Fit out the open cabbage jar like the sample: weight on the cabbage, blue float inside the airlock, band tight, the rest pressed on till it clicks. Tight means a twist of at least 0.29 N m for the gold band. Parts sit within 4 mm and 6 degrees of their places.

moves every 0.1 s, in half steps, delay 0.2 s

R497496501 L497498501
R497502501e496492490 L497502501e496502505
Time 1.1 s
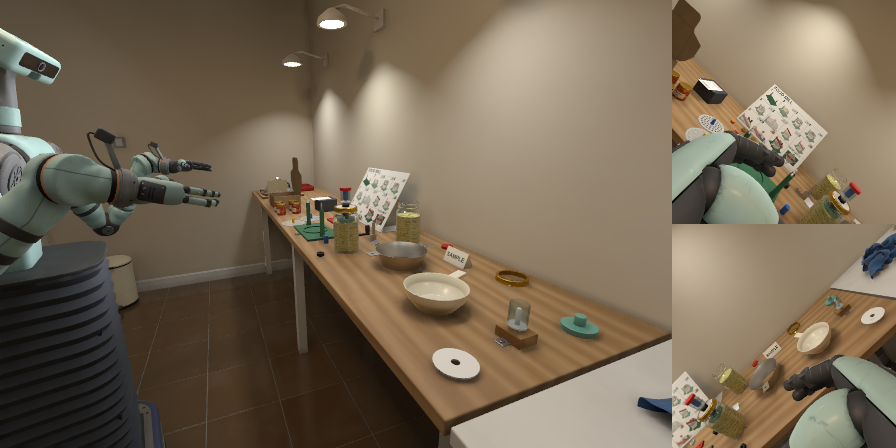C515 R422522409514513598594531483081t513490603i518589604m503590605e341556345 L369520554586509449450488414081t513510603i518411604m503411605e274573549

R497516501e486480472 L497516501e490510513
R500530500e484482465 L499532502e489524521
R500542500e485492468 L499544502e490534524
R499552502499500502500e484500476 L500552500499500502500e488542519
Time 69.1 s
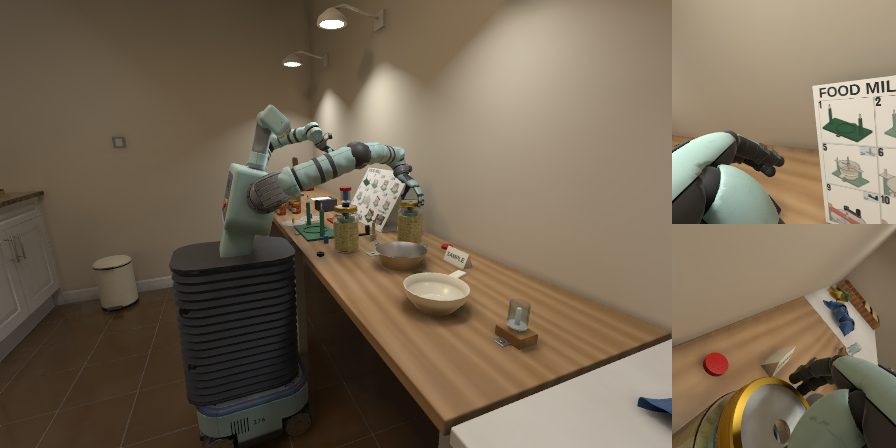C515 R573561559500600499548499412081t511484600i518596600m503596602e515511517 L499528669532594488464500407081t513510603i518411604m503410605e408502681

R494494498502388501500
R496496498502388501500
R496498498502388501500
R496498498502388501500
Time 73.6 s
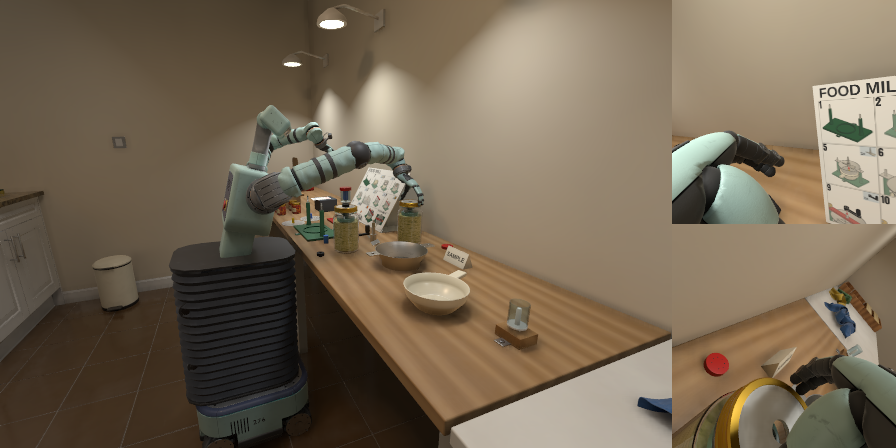C515 R573560558500600500544500410081t509483600i517597599m504596602e514511522 L499528669532594488464501407081t513510603i518411604m503410605e408502681

hold
hold
Rt501500500
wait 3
R494476498
R488454502501500498500t500504502i500496503m500498502e494484504
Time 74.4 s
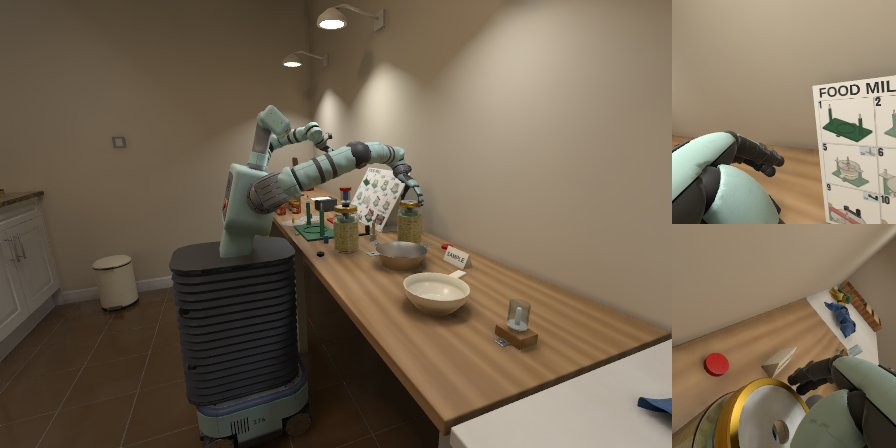C515 R573560558500600500544500410081t512483600i518595601m504596602e514511522 L499528669532594488464500407081t513510603i518411604m503410605e408502681

R462446508506500492500t500506503i500494503m500496503e493474480
R432450513510498482500t500508504i500491504m500493504
R413452516512498477500t500511503i500488503m500488502
R406454517512498477500t500511502i500489502m500487501
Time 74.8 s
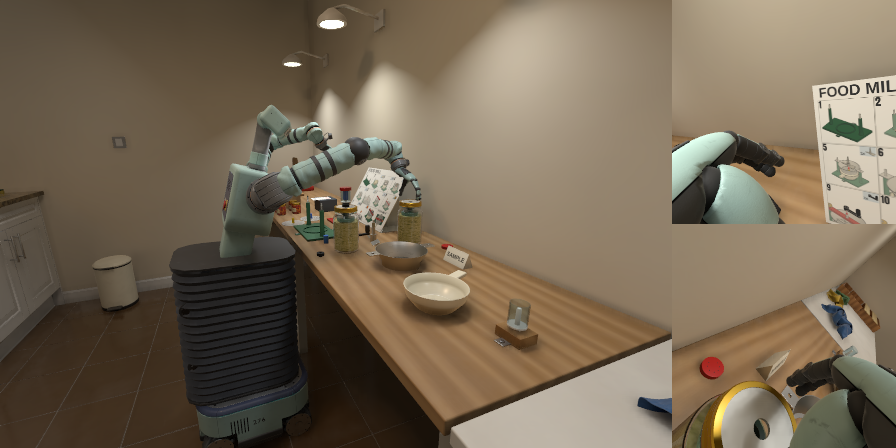C515 R568552560505600502544500410081t512487602i518591603m504593604e512504516 L499528669532594488464500407081t513510603i518411604m503410605e408502681

R401462515510498480500t500509501i500490500m500488500
R395470513509498484500t500504500i500491500m500489500e474456480
R395478508506498490500t500504500i500497500m500495500e472458488
R394484504504498495500t500504500i500496500m500495500
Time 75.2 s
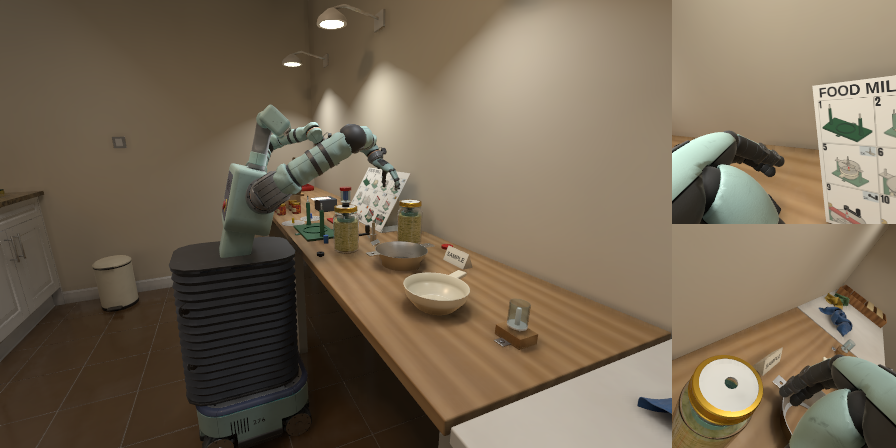C515 R547543564522597511546499411067t512499605i518578606m504579605e507494508 L499528669532594488464500407081t513510603i518411604m503410605e408502681

R394490499503498497500t500504500
R392494498503498497500t500504500
R393496497503498497500e480478511
R392500494503500497500t501514500i500492500m500495500
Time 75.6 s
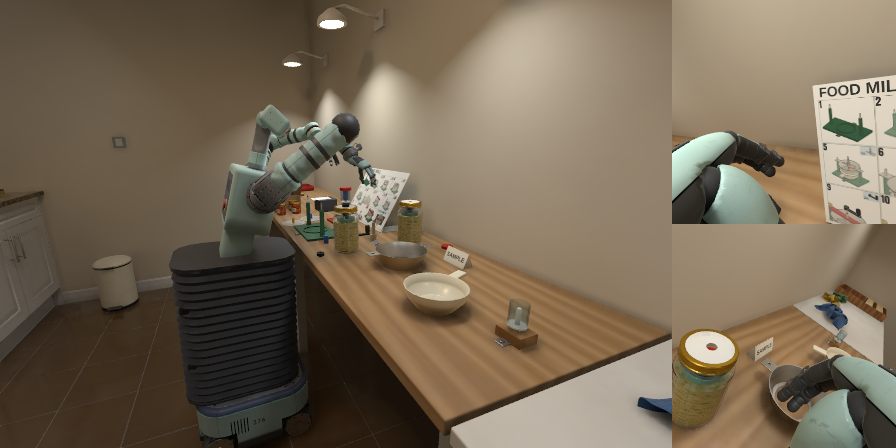C515 R525540566528595515548500412058t513503605i518573605m504573605e503488508 L499528669532594488464500407081t513510603i518411604m503410605e408502681

R392504494500500500500t500501500i500499500m500499500
R395506493498498504500i500501500m500501500
R398514490497496507500t500495500e492496536
R402528485497498507500e502508542
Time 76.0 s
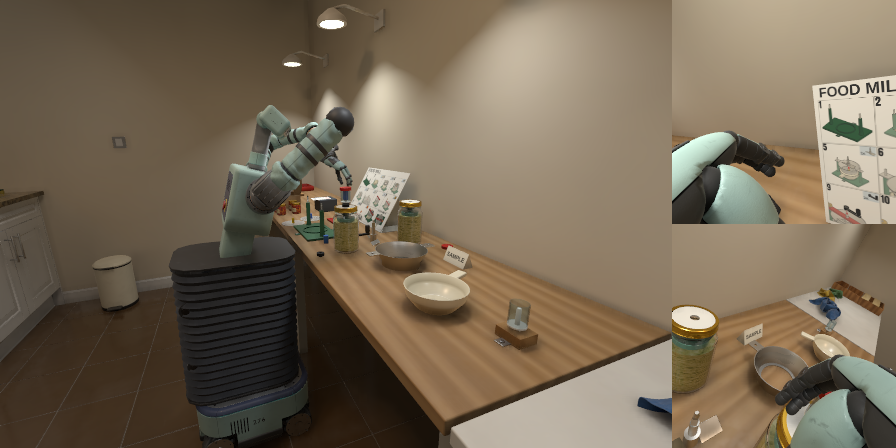C515 R502540565530594517549500413047t513510605i518569606m504571605e499484513 L499528669532594488464500407081t513510603i518411604m503410605e408502681

R417552481497498507500e512524548
R438574476496498509500e525544549
R459588474495498511500e538568548
R476594475494498510500
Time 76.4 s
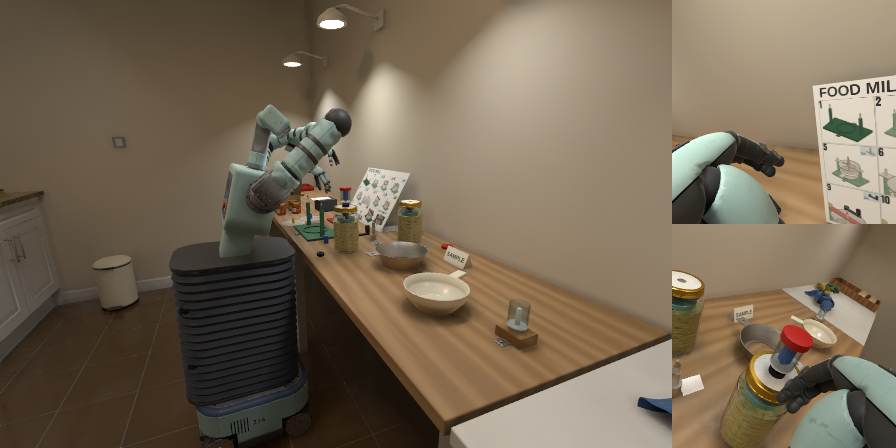C515 R482549562526595515551500414054t513506605i518572605m504573605e501488523 L499528669532594488464500407081t513510603i518411604m503410605e408502681

R487594475494498510500
R491588475496498509500
R495568481498498506500
R497544486498498504500
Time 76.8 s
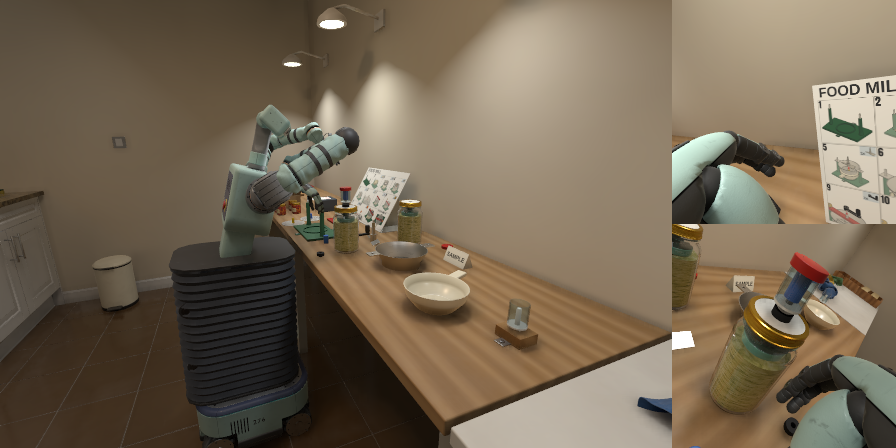C515 R478570557519597512553500415054t513506605i518572605m504573605e509506531 L499528669532594488464500407081t513510603i518411604m503410605e408502681

R498520490
hold
R499498497
hold
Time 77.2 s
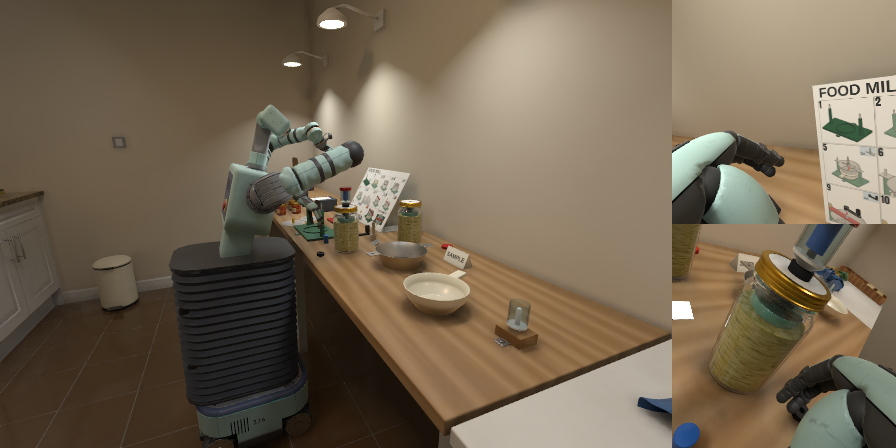C515 R477579554517598511553500415054t513506605i518572605m504573605e511511533 L499528669532594488464500407081t513510603i518411604m503410605e408502681

B499499500
B495492500
B488479499
B481467498
B477461498
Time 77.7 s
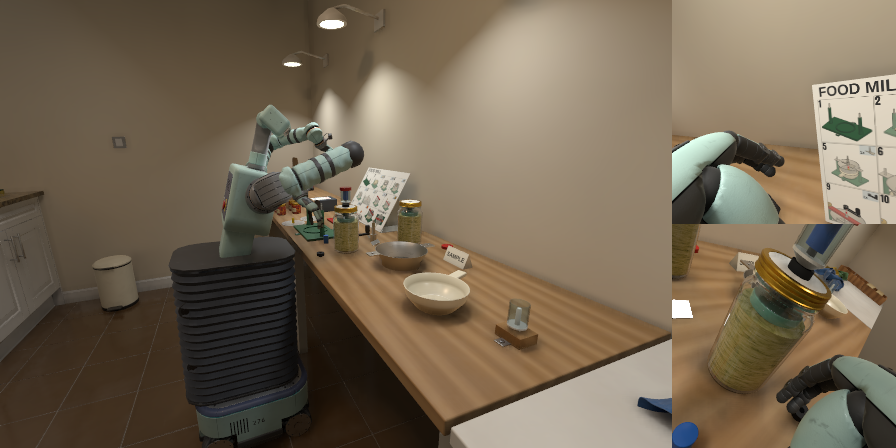C515 R477579553517598510553499415054t513506605i518572605m504573605e510511528 L499529668532594487464500407081t513510603i518411604m503410605e407502676

B479463498
B485473498
B493487499
hold
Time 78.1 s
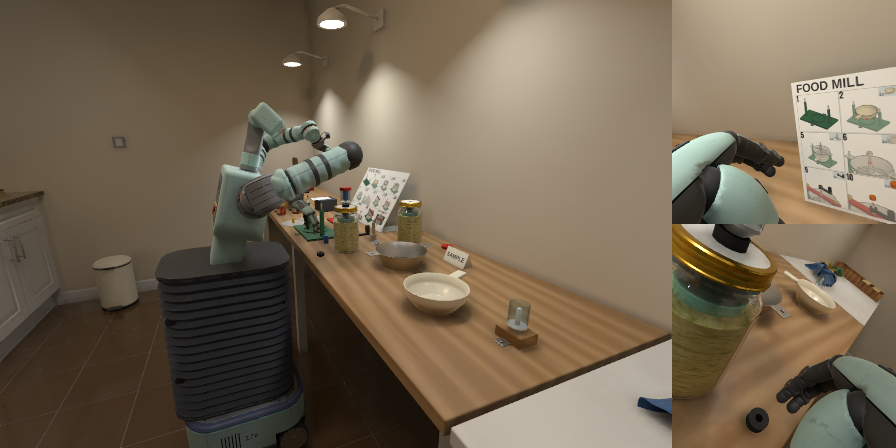C515 R473579531517598512553501415054t513506605i518572605m504573605e506511510 L496526645533594489463502407081t513510603i518411604m503410605e405502659

R500498515
hold
hold
hold
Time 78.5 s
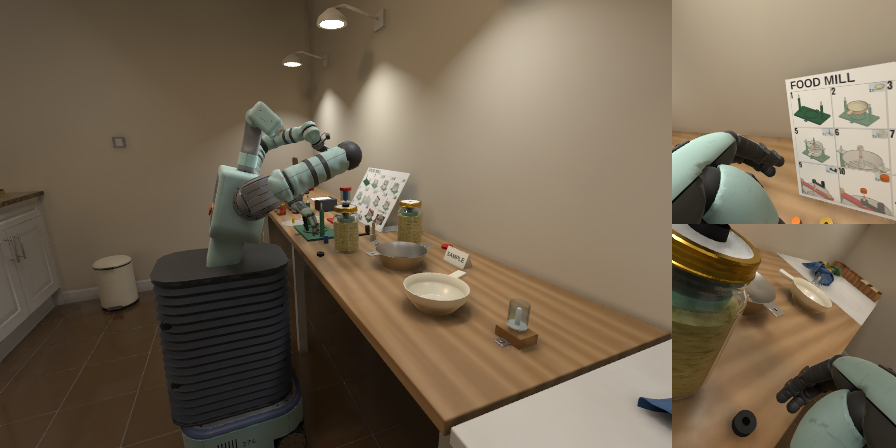C515 R474579533517598510553500415054t513506605i518572605m504573605e506511509 L496529647532594487463500407081t513510603i518411604m503410605e405502658

hold
hold
hold
hold
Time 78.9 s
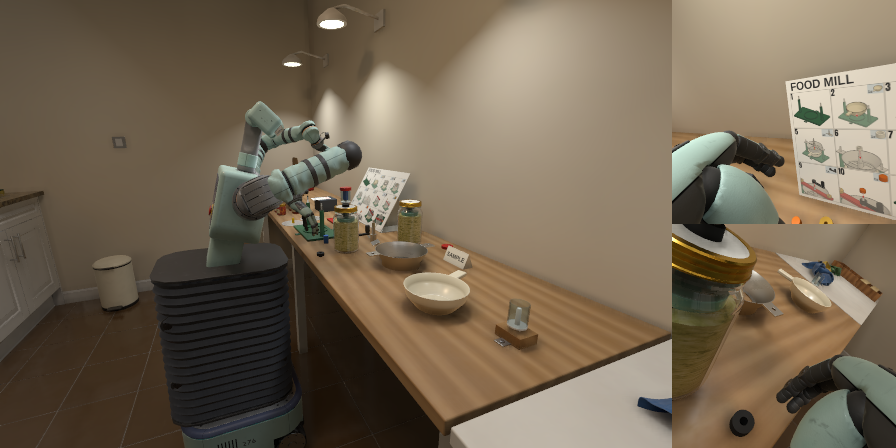C515 R473579531517598511553500415054t513506605i518572605m504573605e506511509 L496527645532594488463501407081t513510603i518411604m503410605e405502658

R507510494498500506500t500501500i500499500m500498500
R515524489493500512500t500503500i500498500
R524534488489502517500t501514499i500491499m500495499
R529540488490502520500t500503500i500496500m500496500
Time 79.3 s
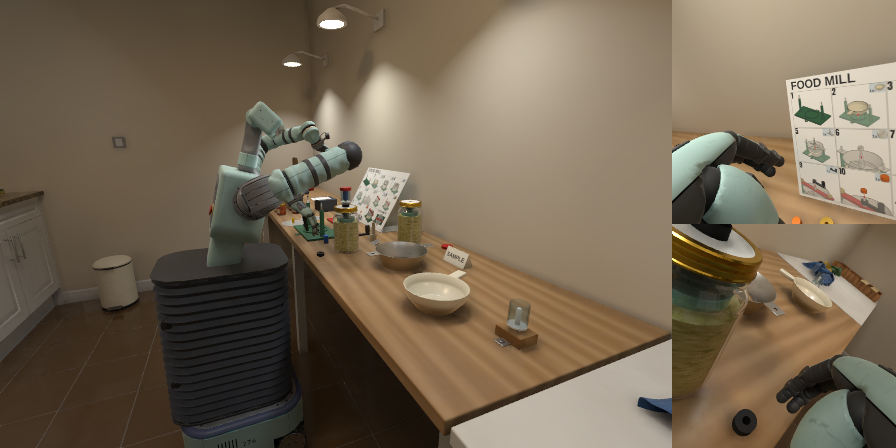C515 R474581531514599509553500415053t513506605i518572605m504572605e508513507 L496528646532594488463500407081t513510603i518411604m503410605e405502658

R524534490491500516500t500501500m500498500
R515522491494500510500t499498500i500501500m500498500
R507510494
hold
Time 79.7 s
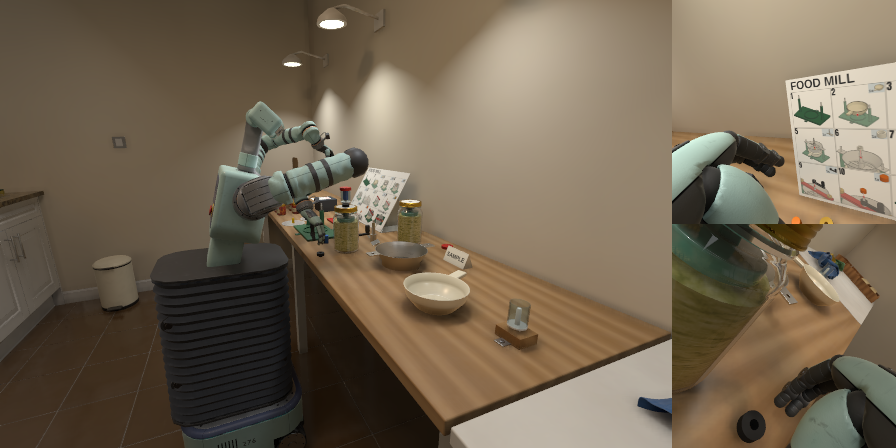C515 R480589529501600501552500415044t513512605i518567605m504568605e511517501 L496528646532594488463500407081t513510603i518411604m503410605e405502658

hold
hold
R504506491t500501500
R509516484499500502500t500502500i500498500m500498500
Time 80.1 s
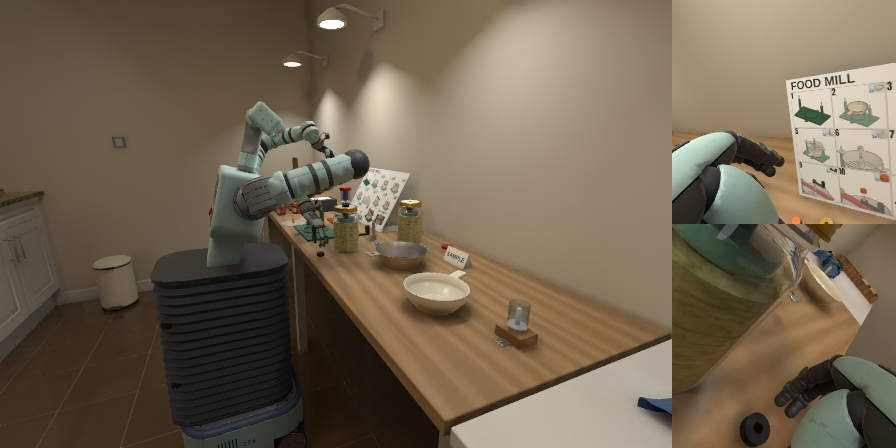C515 R480590528500600500552500414043t513512605i518567605m504567605e511517501 L496528646532594488463500407081t513510603i518411604m503410605e405502658

R509524484t500504500m500499500
R505528489t500502500m500498500
R500526496t500502500
R499520497t500506499i500496500m500498500
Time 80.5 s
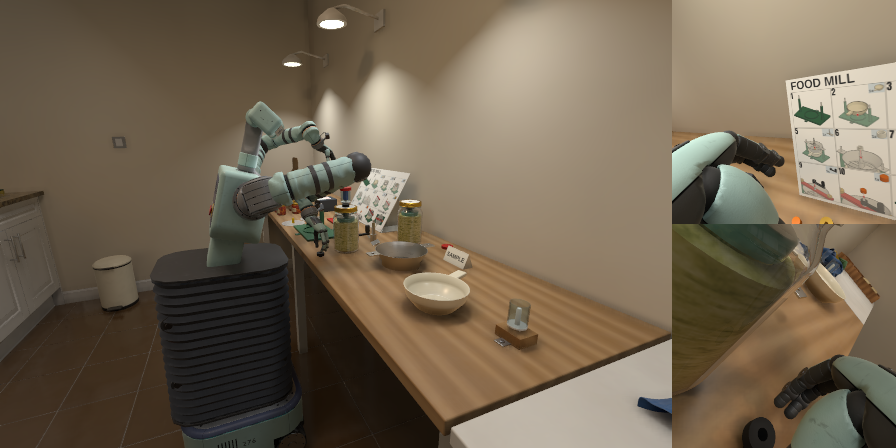C515 R482596526499600500552500414039t513515605i518566605m504566605e513521499 L496528646532594488463500407081t513510603i518411604m503410605e405502658

R499510497t500504500i500495500m500496500
R499502497t500504500m500496500
Rt500503500i500496500m500496500
Rt500504500i500496500m500496500
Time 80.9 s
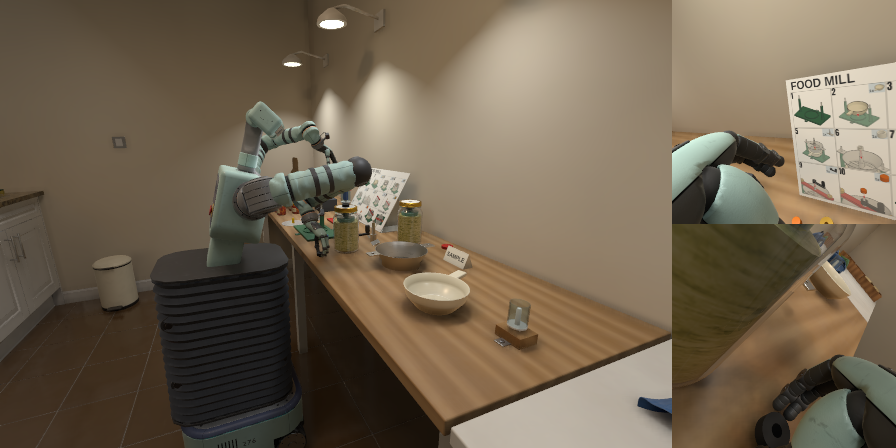C515 R482599526500600500552500414031t513519604i518561605m504562605e513523500 L496528646532594488463500407081t513510603i518411604m503410605e405502658

Ri500496500m500496500
Rt500504500i500496500m500496500
Rt500504500i500496500m500496500
Rt500499500i500496500m500501500
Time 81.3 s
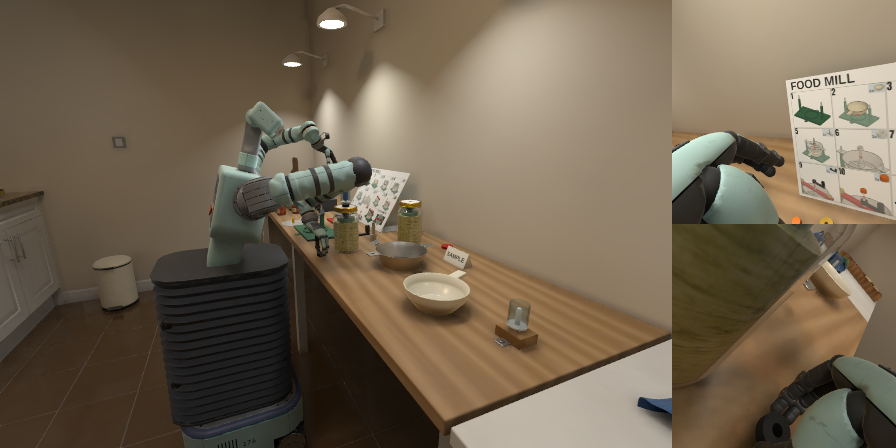C515 R482599526499600500552500414024t513522605i518557605m504558605e513523500 L496528646532594488463500407081t513510603i518411604m503410605e405502658

R499494497t500503499i500499500m499500500
R499478497t500508498i500497499m500499499
R502456496t501511497i500496498m500497499
R508436490501494498500t500505499i500498499m500498500
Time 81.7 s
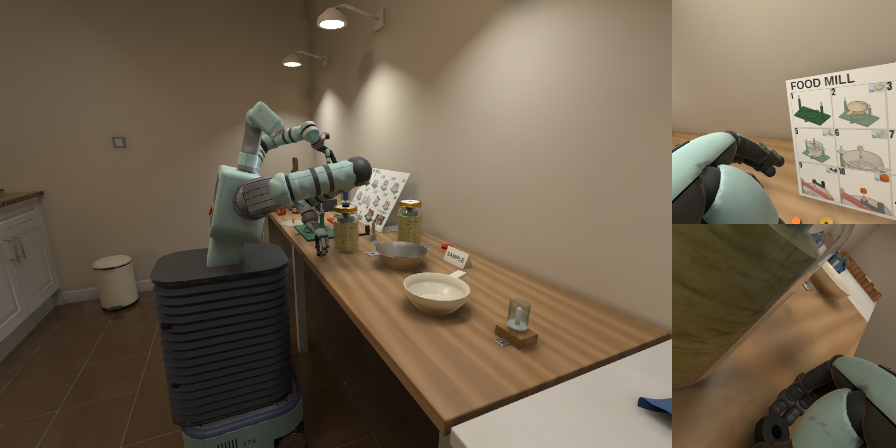C515 R482597526499600500552500414022t513522604i518556605m503558605e513522499 L496528646532594488463500407081t513510603i518411604m503410605e405502658

R516424483500488500500t500505499i499497499m500498500
R524416478500486500500t500506499i499496499e481426436
R531410472500484500500t501507498i499495499m500497499e475428420
R534408471500482500500t501508498i500494499e465426412
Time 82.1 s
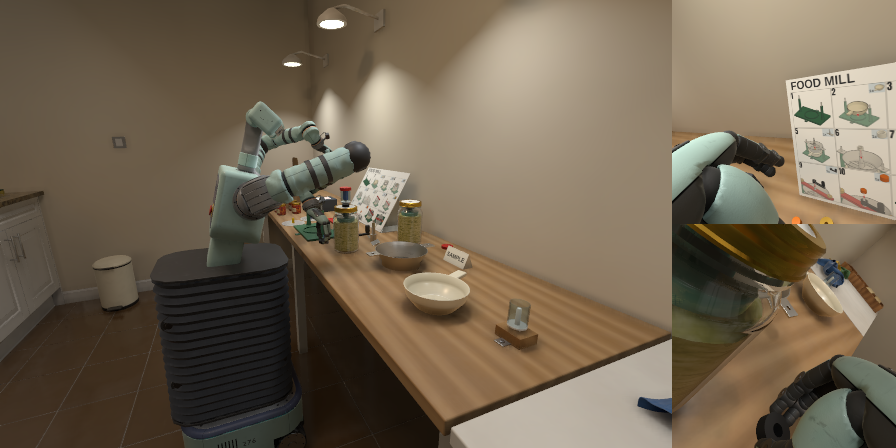C515 R486581523500600500558500418021t513524604i518556605m503558605e510507489 L496528646532594488463500407081t513510603i518411604m503410605e405502658

R535408473498480499500t501508498
R542410476498480499500t500509498i500493499m500496499
R553416483500478500500i500493498
R567428491501474498500m500496499
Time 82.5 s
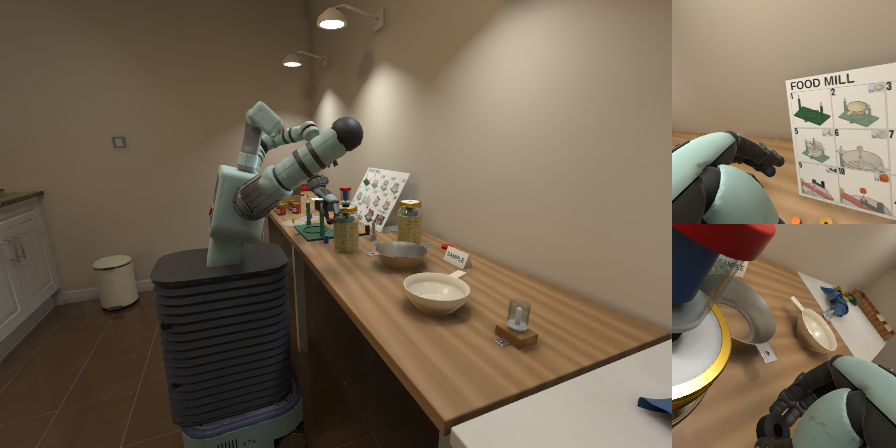C515 R494561517499600500569501428020t513524604i518556605m503557605e500492470 L496528646532594488463500407081t513510603i518411604m503410605e405502658

R578440500499472497500
R587458510498472499500
R593474521499474497500
R597482527499474497500
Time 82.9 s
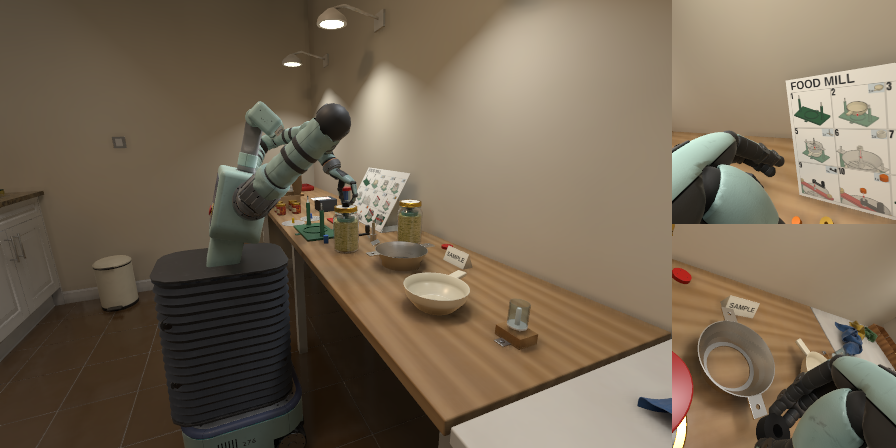C515 R511548518499600500582501443019t513524604i518554605m503556605e494488458 L496528646532594488463501407081t513510603i518411604m503410605e405502658

R595488533501474498500
R592492539501474498500
R591494542501474498500
R589496546501474498500
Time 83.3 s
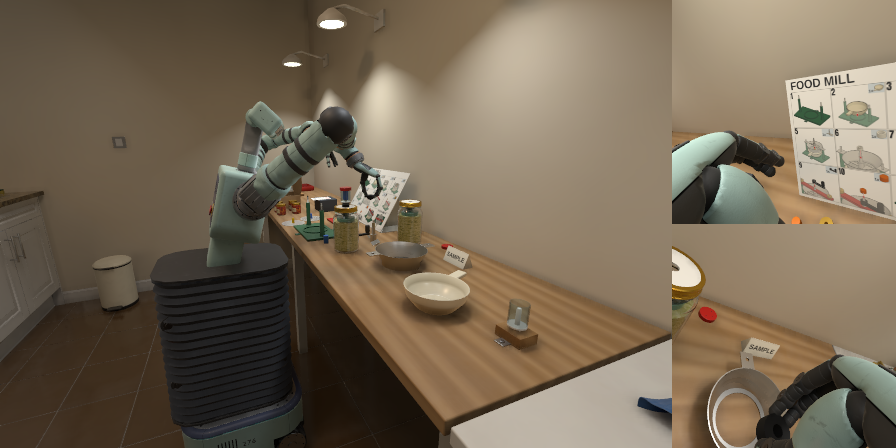C515 R532545525499600500592501460019t513524604i518554605m503556605e497491461 L496528646532594488463501407081t513510603i518411604m503410605e405502658

R587500551501474498500
R582500558502474496500
R577500565502472496500
R569502572501472498500
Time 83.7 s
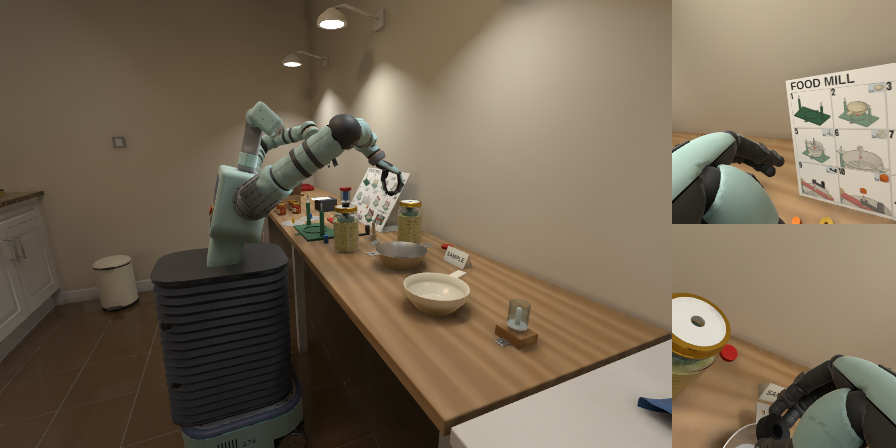C515 R552545535499600499598501478019t513524604i518554605m503556605e503495470 L496528646532594488463501407081t513510603i518411604m503410605e405502658

R565502579503472499500
R556504580503472499500t501510498
R548508572501472498500
R532516552501482498500
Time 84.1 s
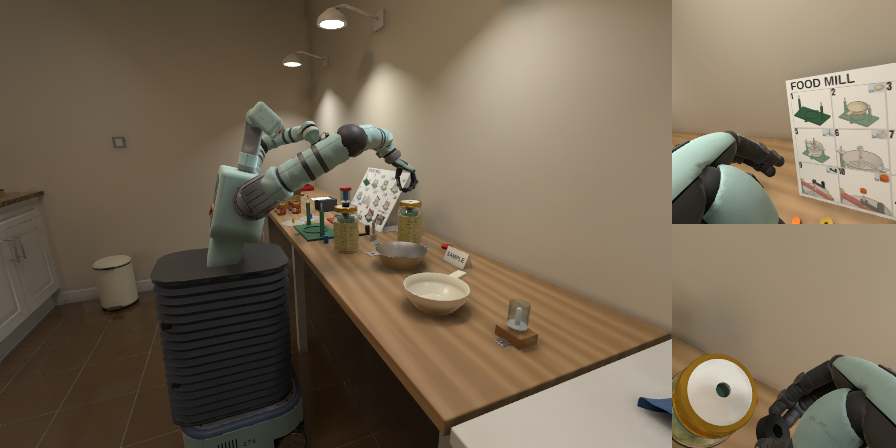C515 R567545552499600499600501499019t513524604i518554605m503556605e507501486 L496528646532594488463501407081t513510603i518411604m503410605e405502658

R517522531503492499500
R505514513503496499500
R499506502
hold
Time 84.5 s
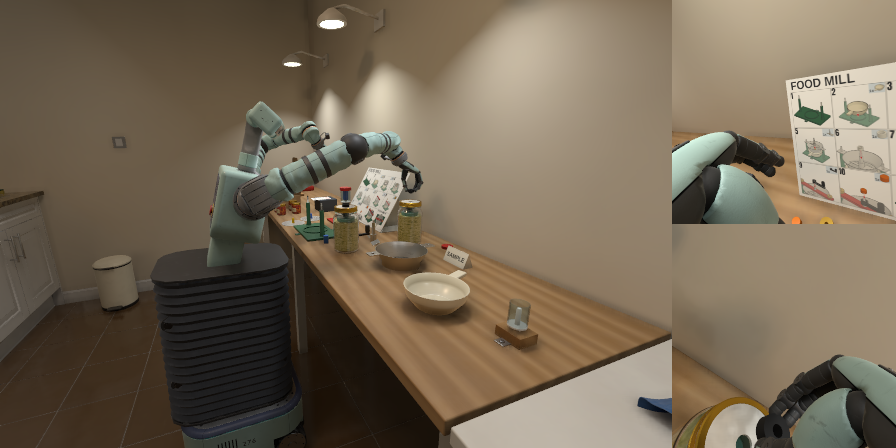C515 R572548560499600499600501508019t513524605i518555605m503556605e509506494 L496528646532594488463500407081t513510603i518411604m503410605e405502658

R496498498501500498500
hold
hold
R497514497498500495500
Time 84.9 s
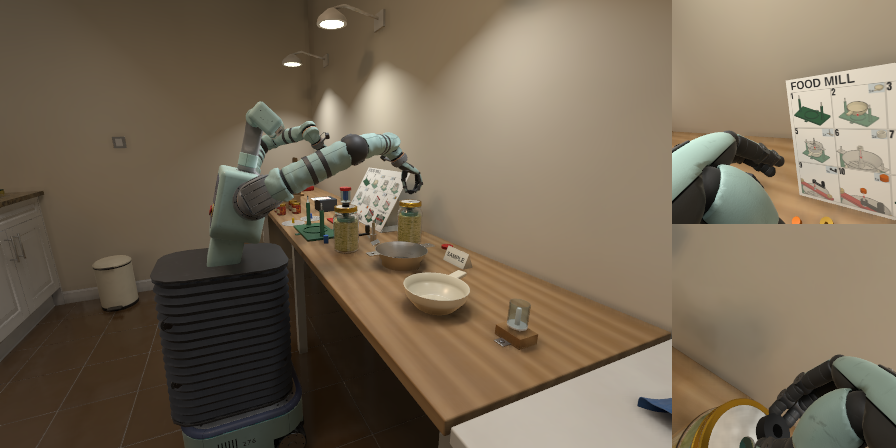C515 R572548560500600499600500508019t513524605i518555605m503556605e509506493 L496528646532594488463500407081t513510603i518411604m503410605e405502658

R496530494497500492500
R496530494497500492500
R498522495498500495500
R497518497
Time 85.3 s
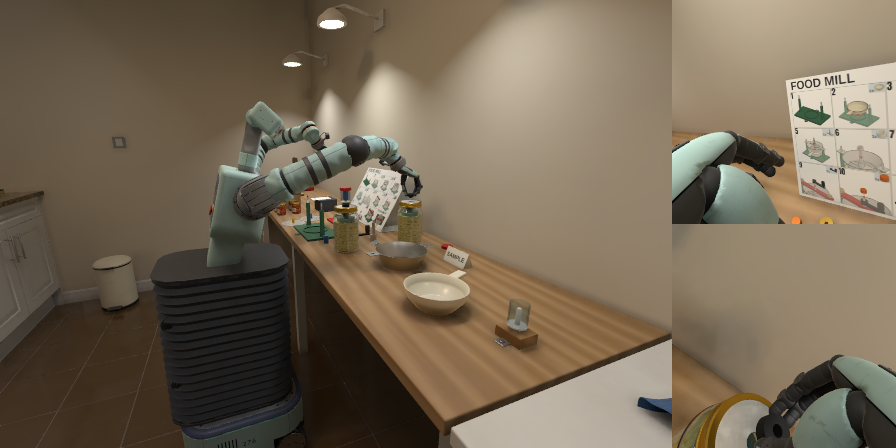C515 R572553559504600497600496508019t513524605i518555605m503556605e510507492 L496528646532594488463500407081t513510603i518411604m503410605e405502658

R496514498t501508498i499496499m500497499
R499506497t500503500i500498500m500499500
R499500497t500499500i500501500m500501500
hold
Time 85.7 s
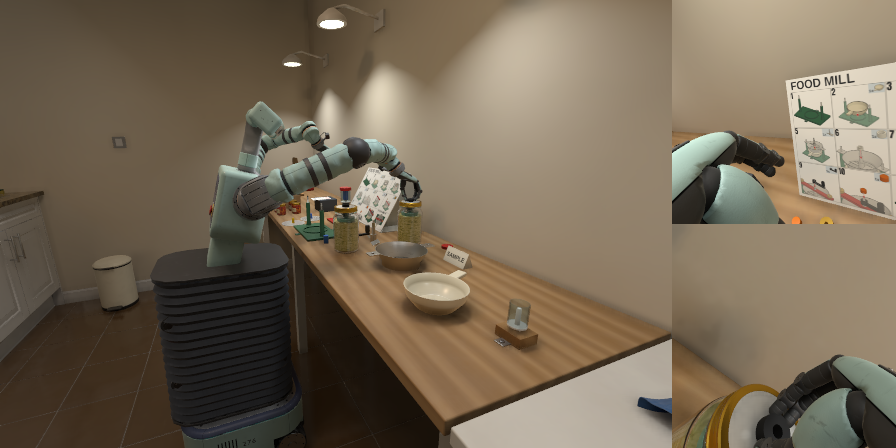C515 R572557559505600497600495508021t513523605i518555605m503557605e510508492 L496528646532594488463500407081t513510603i518411604m503410605e405502658

Rt500499500i500502500m500502500
Rt500498500i500502500m500502500
Rt500493500i500506500m500506500
Rt500490500i500507500m500506500
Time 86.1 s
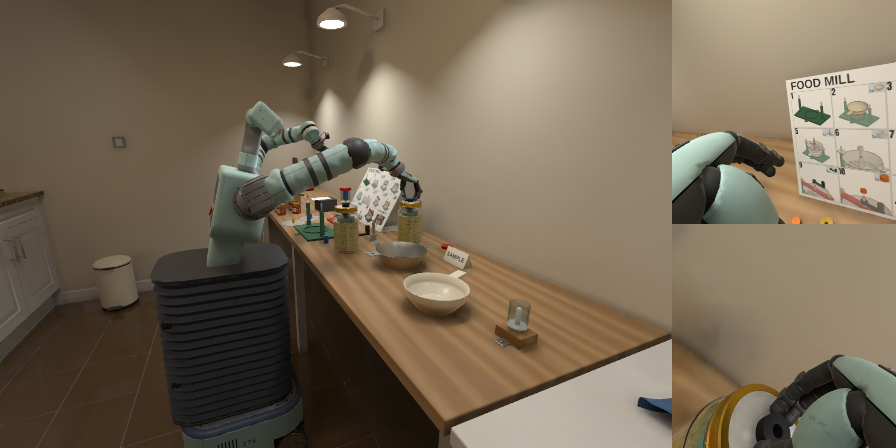C515 R572557559505600497600495508024t513522605i518558605m503559605e510508492 L496528646532594488463500407081t513510603i518411604m503410605e405502658

Rt500489499
Rt500490499
hold
Rt500495500
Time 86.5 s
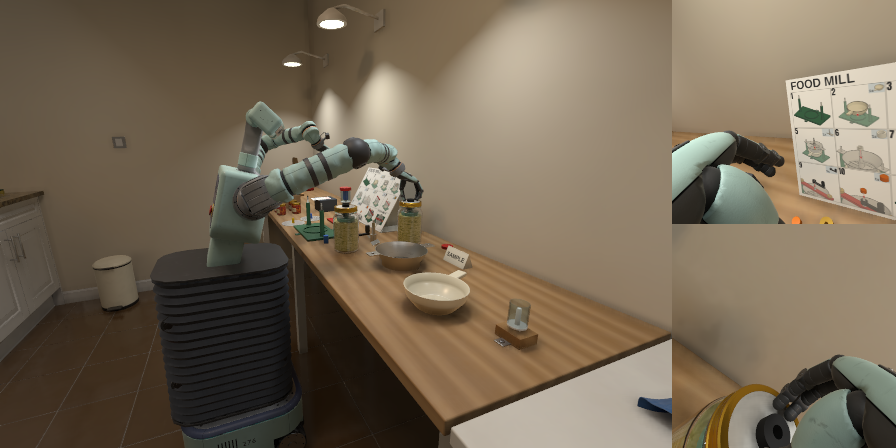C515 R572557559505600497600495508039t513513604i518564605m503565605e510508492 L496528646532594488463500407081t513510603i518411604m503410605e405502658

Rt500497500
Rt500499500
hold
Rt500501501
Rt500502501
R499496497t500503501
R500486496502500501500t500503500
R500476496503500503500t500503500
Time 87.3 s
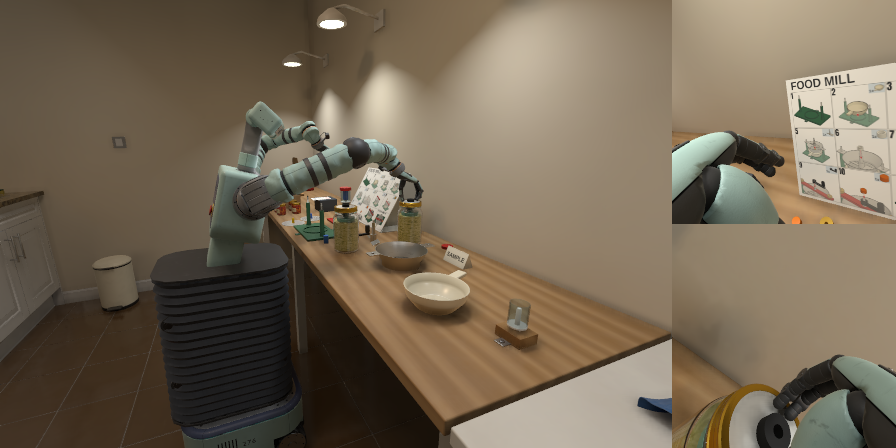C515 R572557559505600497600495508041t513511605i518564605m503565605e510508492 L496528646532594488463500407081t513510603i518411604m503410605e405502658

R500478496504500506500t500502500
R500486496505500509500
hold
hold
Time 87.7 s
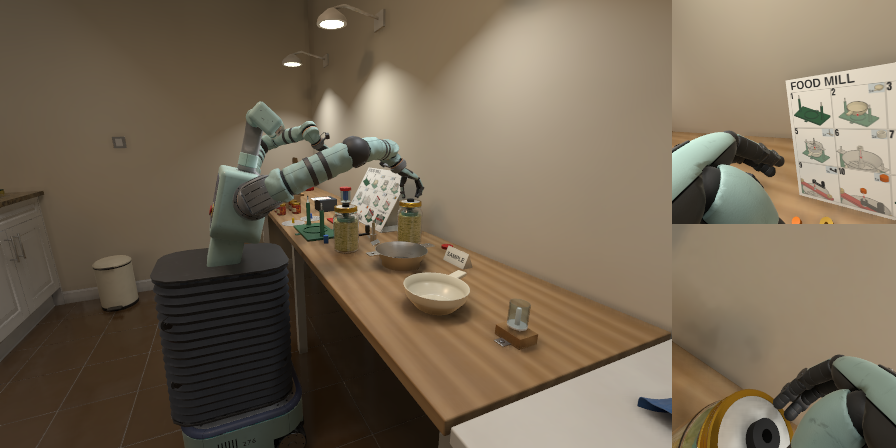C515 R572553559500600500600500508039t513514605i518564605m503565605e510508491 L496528646532594488463500407081t513510603i518411604m503410605e405502658

R497496497
R497496497t500505500i500495500m500495500
hold
Rt500505500i500495500m500495500
Rt500505500i500495500m500494500
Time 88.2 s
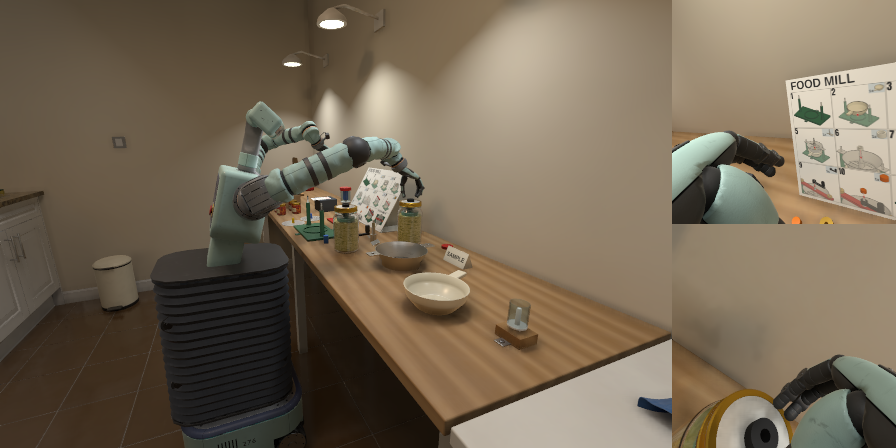C515 R572553559500600500600500508035t513516605i518562605m503563605e510508491 L496528646532594488463500407081t513510603i518411604m503410605e405502658

Rt500505500i500495500m500495500
Ri500495500m500494500
Rt500505500i500495500m500494500
Rt500505500i500495500m500494500
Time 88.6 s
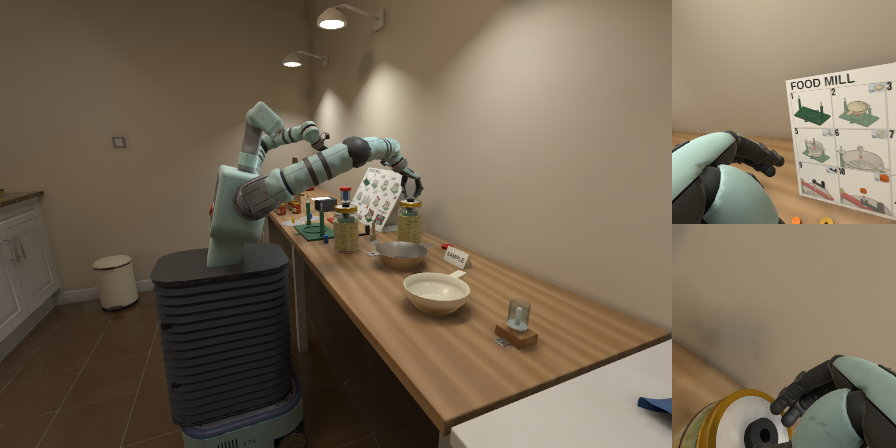C515 R572553559500600500600500508023t513521605i518556605m503556605e510508491 L496528646532594488463500407081t513510603i518411604m503410605e405502658

Rt500505500i500495500m500494500
Rt500505500i500495500m500494500
Rt499505500i500495500m500494500
Rt499505500i500495500m500494500
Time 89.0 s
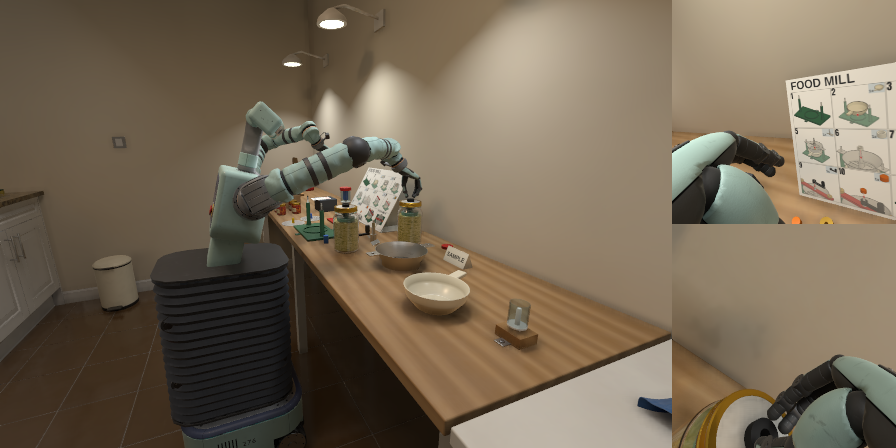C515 R572553559500600500600500508011t513526605i518551605m503550606e510508491 L496528646532594488463500407081t513510603i518411604m503410605e405502658

Rt500506500i500495500m500495500
Rt500506500i500494500
R499500497i500496500
R499508497t500505498i499496498m501498498
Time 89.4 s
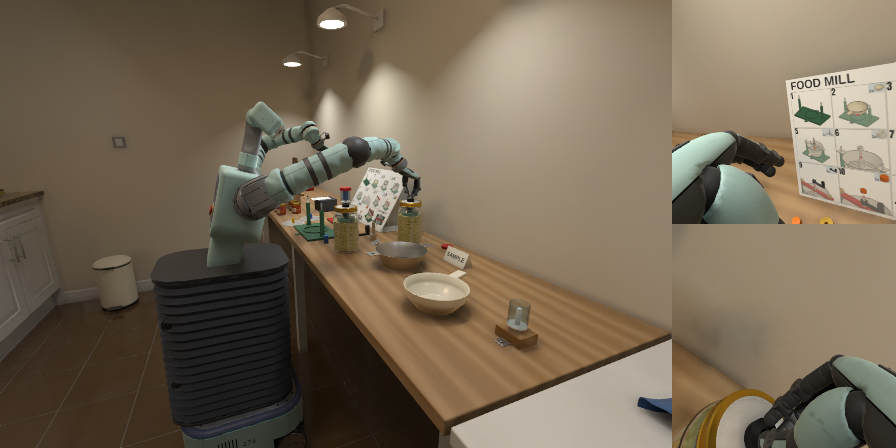C515 R572553559500600500600500508000t513532605i518545606m503543606e510508491 L496528646532594488463500407081t513510603i518411604m503410605e405502658

R499514497t501508497i499494498m501497498
R501516498t501509497i499493498
R505524498t501512496i499492497m500497499
R508532497
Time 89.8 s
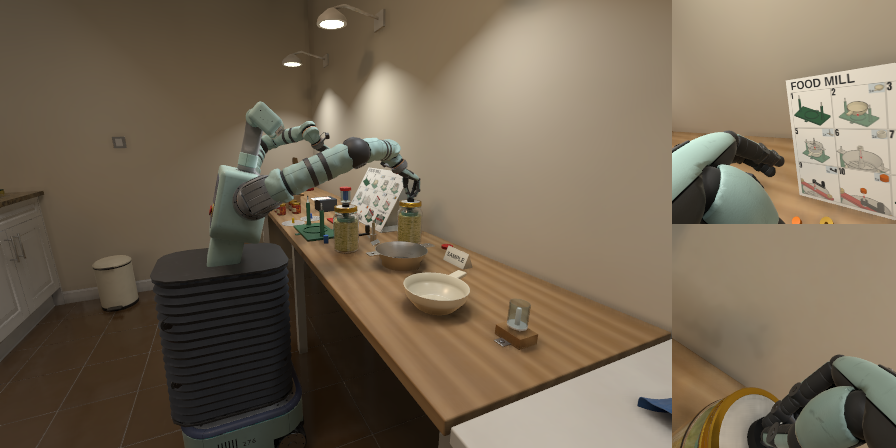C515 R572554559500600500600500508000t512535604i518543606m504541605e510508491 L496527646532594488463501407081t513510603i518411604m503410605e405502658

R510536498t501509497i500495498m500498499
Rt502508497
Ri500497499
Rt502507498m500499499
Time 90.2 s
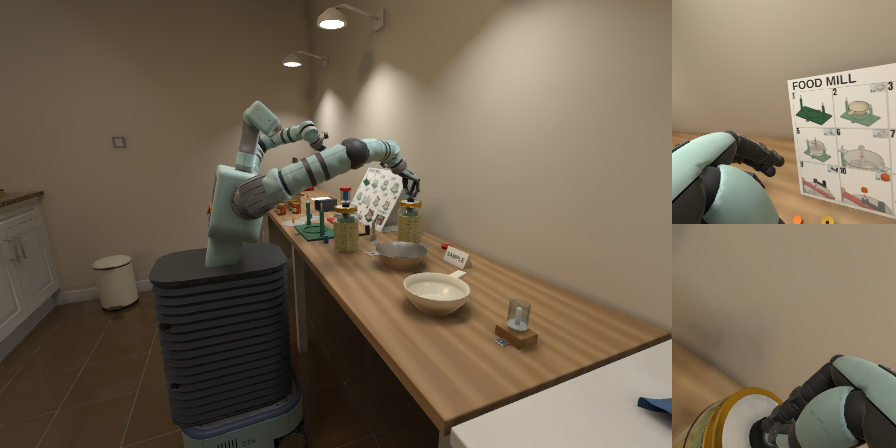C515 R572555559500600501600499508000t511536604i518540605m504541605e511510492 L495527646533594488463501407081t513510603i518411604m503410605e406502658

Rt502508498i499497499
Rt502510497i499495498m500498499
hold
hold
R506522496t502510497
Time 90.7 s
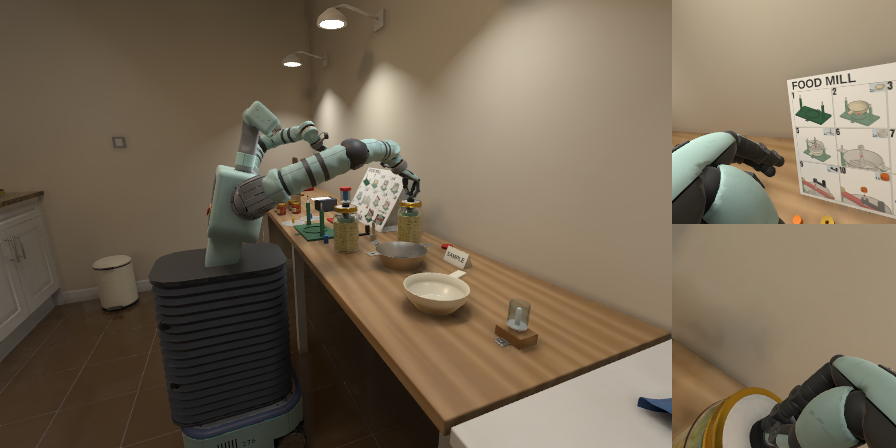C515 R572555559500600501600500508000t511536604i518541605m503541605e511510492 L495527646533594488463501407081t513510603i518411604m503410605e406502658

R502504494t502510496m500497499
R500488478500504500500t502507497i500496498m500499499
R499474456507510499500t501503498i500500499m500501500
R495466429514518497500t500494500i501507501m500507501
R493474404519524497500t500489501i501511501m500509501
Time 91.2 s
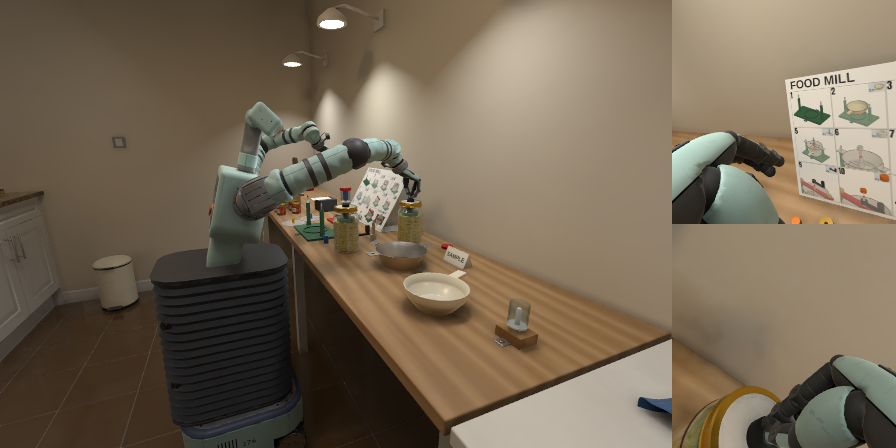C515 R573554556499600501600501506000t512536604i518542605m503541605e510507487 L497528646532594487463500407081t513510603i518411604m503410605e405502658

R497486393520528498500t500492500i501507500m500507500
R502494392520528500500t500492501i500507500m500507500
R503498393518528499500i499503500
R503498393518528499500t501492500i499508500m500509500
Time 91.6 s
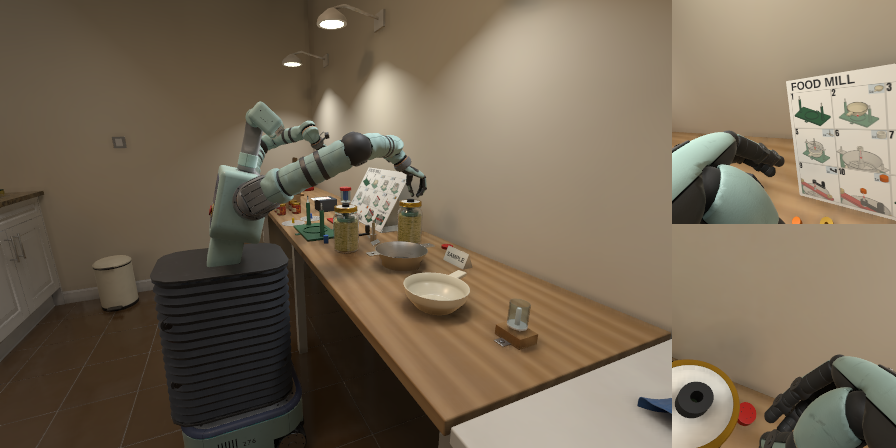C515 R572549536503599516599499487009t512528604i519551606m503549605e507505465 L495527646533594488463501407081t513510603i518411604m503410605e405502658

R502496392516528498500t501489500i499511499m500512500
R499498393510528498500t501484500i500516499m500516500
R498502395505528498500t500482500i500518500m500518500
R500506396504528500500t500484500i500515500m500516500
